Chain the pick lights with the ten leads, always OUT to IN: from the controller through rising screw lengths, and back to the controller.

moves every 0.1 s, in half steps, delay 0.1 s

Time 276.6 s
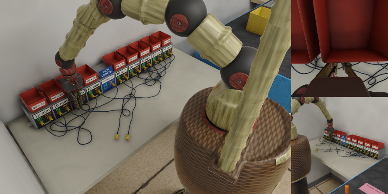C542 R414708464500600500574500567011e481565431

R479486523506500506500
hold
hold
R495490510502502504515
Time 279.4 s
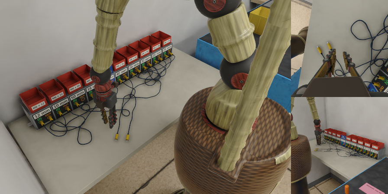C542 R460703428500600501407499536026e496537414

R537502474498454498500
R517498489498476500500
R508498496
R504496500500500500500
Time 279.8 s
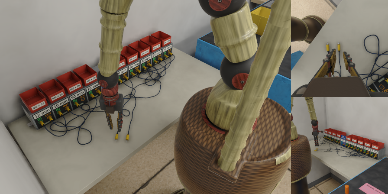C542 R466703423500600500400500508026e498535411

hold
hold
hold
hold
R504514500500502500500
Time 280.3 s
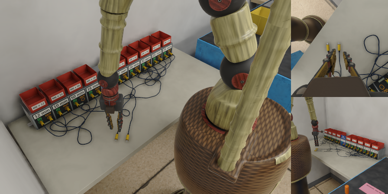C542 R466703423500600500400500508026e498535411

R504534500
R504552500500504500500
R500554500500504502474
R504544500
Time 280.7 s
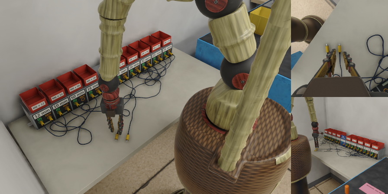C542 R466710423500600500400500510026e494540412

R504526500
R504510500
hold
hold
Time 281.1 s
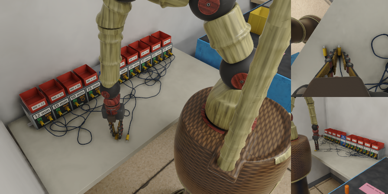C542 R466717423500600500401500510013e491546414

hold
R502480500500510500500
R500458502500520500500
R496434506500536500500
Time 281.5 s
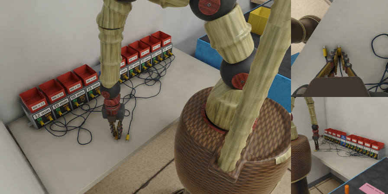C542 R466716423500600500401500513011e492545413

R493428512500550500500
R476444531500566500500
R459470550498580500500
R442492567498594500500
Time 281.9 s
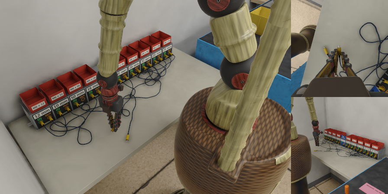C542 R464704426500600501411499545011e497536413

R430498578500604500500
R430500578500610500500
R432496578502612502500
R436496578502610502500
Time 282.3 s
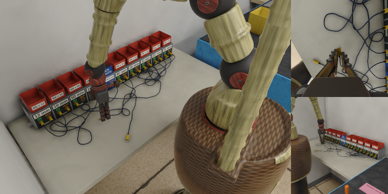C542 R450703441501600499463501593011e494541420

R434496578502610502500
R434500576500606502500
R434506574500598502500
R444514565500576502500
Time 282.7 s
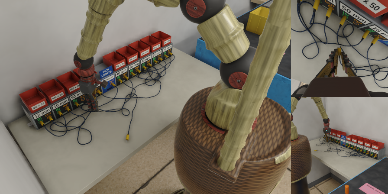C542 R435704457501600500539500592011e490549428

R457520553502552502500
R472518536502530502500
R485510521502516502500
R495502510
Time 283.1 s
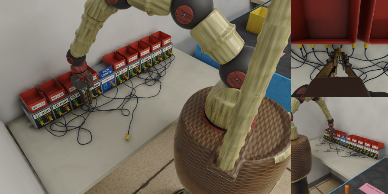C542 R425708468501600500573500569011e486559433

R500498502500502502500
hold
hold
hold
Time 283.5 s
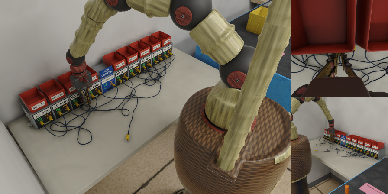C542 R424709469500600500575500566011e486560434

hold
R500496504498498498500
R496494508496496496500
R493496512
R493496512
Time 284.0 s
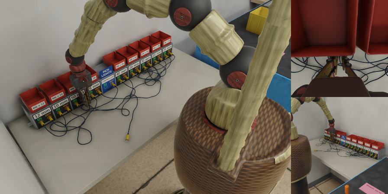C542 R424709470501600499574500567011e485562434

R493494510
R493492512502500504500
R489490515
R487490519504500506500
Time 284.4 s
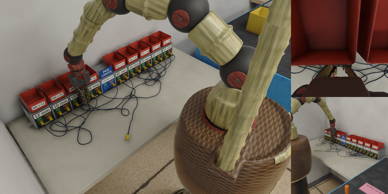C542 R422709471502600498574500568011e485563435

R487490519
R485490519
R483488521
R481486523506502506500
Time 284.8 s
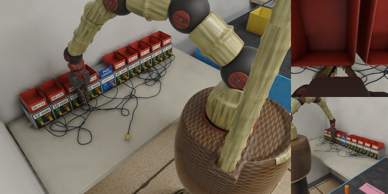C542 R422708472502600498573500568011e484564436

R485486519
hold
hold
R495492510502500504515
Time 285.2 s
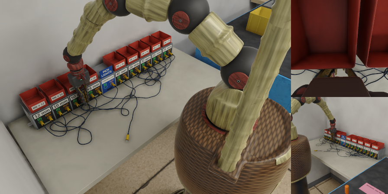C542 R421709472502600498574500568011e484565436

R502496502500500502500
R504496500
hold
hold
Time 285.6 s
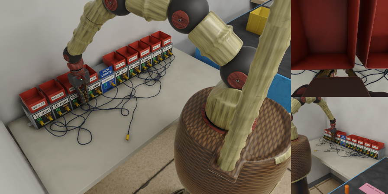C542 R421709473501600498574501568014e484564436

Re488506503
hold
hold
hold
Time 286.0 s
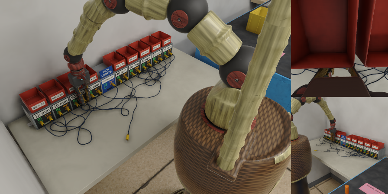C542 R421708472501600498574500568026e484563436

hold
R512476493500498500500
R521456483500492500500
R536448466500474500500
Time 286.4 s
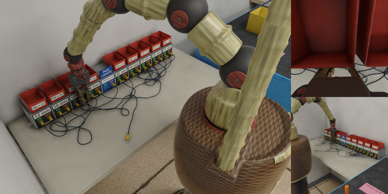C542 R422708472501600498573500568026e485562435

R553464451500450500500
R573484438500422500500
R586498427500400500500
R596504420500390500500
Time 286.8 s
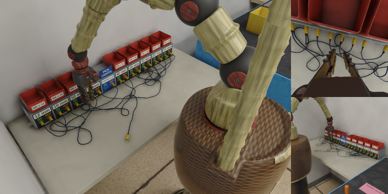C542 R432700463501600499547500588026e490549430

R597504418500386500500
R599504416500384500500
R597504414500382500500
R597504416500382498500
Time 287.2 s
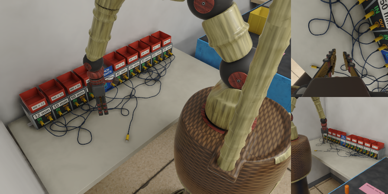C542 R451702446500600501469500595026e496540423

R595504418500384498500
R590504425498394498500
R578502435498410498500
R557500455498434500500
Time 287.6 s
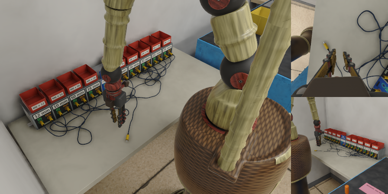C542 R470703429500600501410500543026e500534415

R538500470498456500500
R519498485500476500500
R508498496
hold
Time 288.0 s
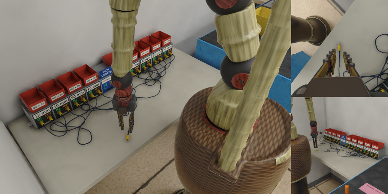C542 R479704422500600500400500508026e502532412

hold
R502514500498502500500
R504532500498504500500
R504550500500504500500
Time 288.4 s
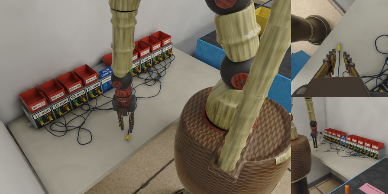C542 R479704422500600500400500508026e501533413

R502554500500504500474
R504544500
R504528500
R504510500
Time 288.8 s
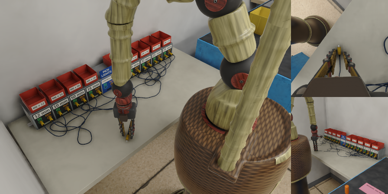C542 R479715421501600500401501511026e495543415

hold
hold
hold
R500478500500510500500
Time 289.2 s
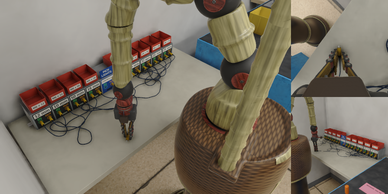C542 R479717421500600500401500511012e495544415

R500456502500522500500
R499432510500536500500
R497428524500550500500
R487446551500564500500
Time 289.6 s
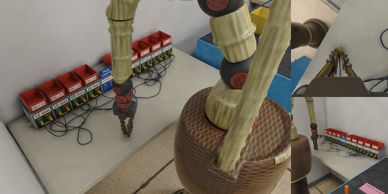C542 R479710422500600500403500525011e498538414

R477474579500578500500
R468494608500592500500
R461498624500604500500
R461498630500610500500
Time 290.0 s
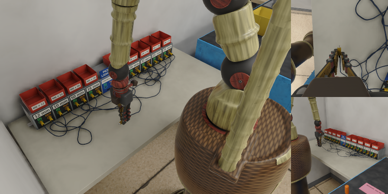C542 R474703437500600500430500571011e503534422

R461498630502612500500
R463498630502610500500
R461498628502610500500
R461500624502606500500
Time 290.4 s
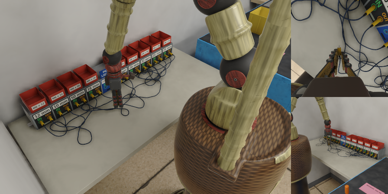C542 R465703464501600499501501600011e503540436

R460504614502598500500
R461512592504576502500
R464520568504552502500
R472520542502530502500
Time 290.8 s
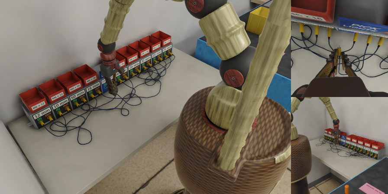C542 R457705487501600499564500577011e502550447

R481512521502516502500
R490504507502508500500
hold
hold
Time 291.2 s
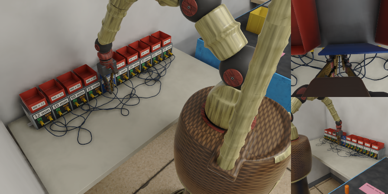C542 R452709494500600500575500566011e500556450

hold
hold
Re492504508
hold
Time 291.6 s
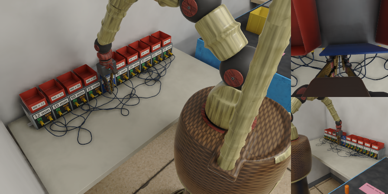C542 R452709494501600500575499566011e500556450

hold
R498494504498498500500
R492494508498496498500
R491494511
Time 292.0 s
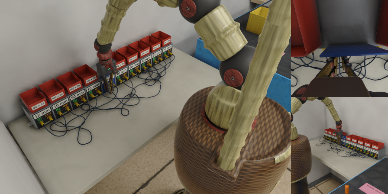C542 R451708494501600499575500567011e500556450

R490496509
R494496508
R491492511
R489490513502500504500
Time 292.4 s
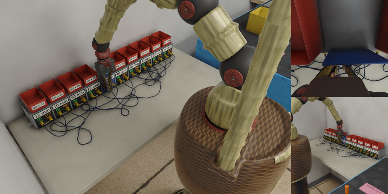C542 R450709496502600498574499567011e499558451

R487490517504500504500
R487490517
R485488519
R483488521506500506500
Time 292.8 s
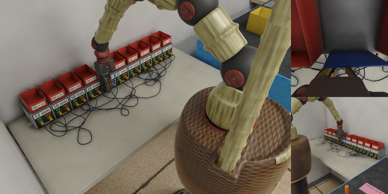C542 R449708496503600498574499568011e498559451

R481486523
R485486519
hold
hold
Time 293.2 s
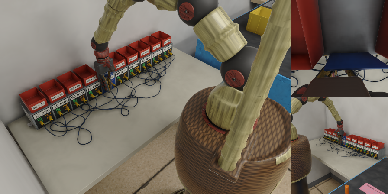C542 R449708497502600499574499568011e498560452

hold
hold
hold
hold
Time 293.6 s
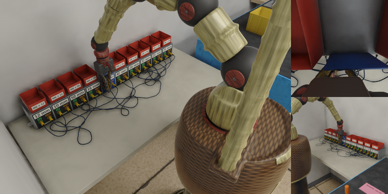C542 R449708497502600499574499568011e498560452

hold
hold
hold
hold
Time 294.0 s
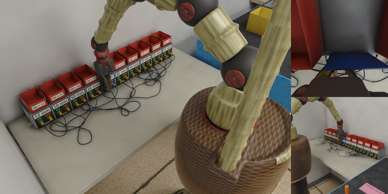C542 R449708497502600499574499568011e498560452

hold
R487486519
R495490510502502504500
R502496502500502502515
R504496500
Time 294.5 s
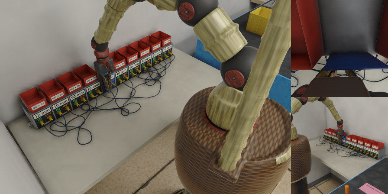C542 R449708497502600498574500568011e498560452

hold
hold
hold
hold
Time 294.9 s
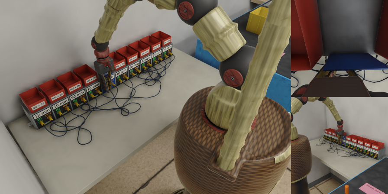C542 R449708497502600499574500567020e499559452

hold
hold
R500492498
R496472504502500502500
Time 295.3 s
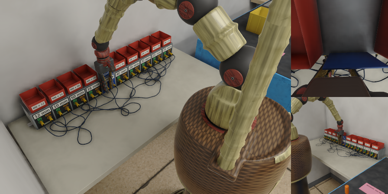C542 R449708497502600499574500567026e499558451

R496446506504500504500
R513420487
R534408462500500502540
R553410439500500500540
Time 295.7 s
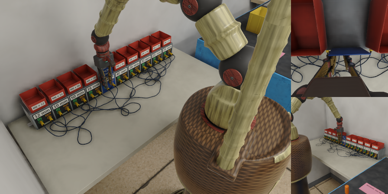C542 R450697496500600501574500567026e501551449

R564418426500500498540
R568426424498500498540
R562432430498500498540
R549448447498500498540
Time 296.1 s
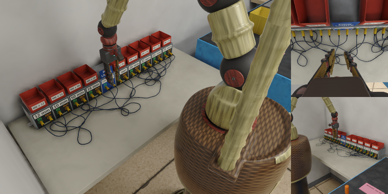C542 R462681482499600501574500567038e511531439

R534464464498500498537
R519482483
R508492494
hold
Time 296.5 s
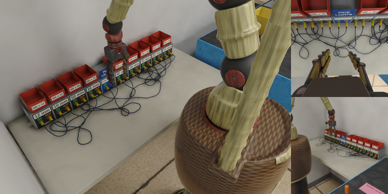C542 R468675475500600501574500567073e517522432

hold
hold
hold
hold
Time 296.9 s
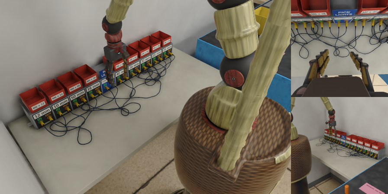C542 R468675475500600500574500567079e517522432

hold
R502498498
hold
hold
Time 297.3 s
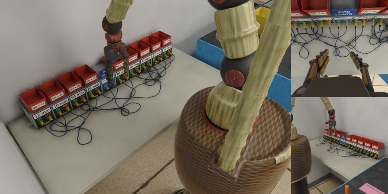C542 R468675475500600500574500567079e517522432

hold
hold
hold
hold
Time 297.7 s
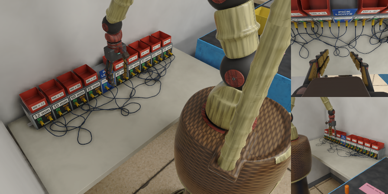C542 R468675475500600500574500567079e517522432

done
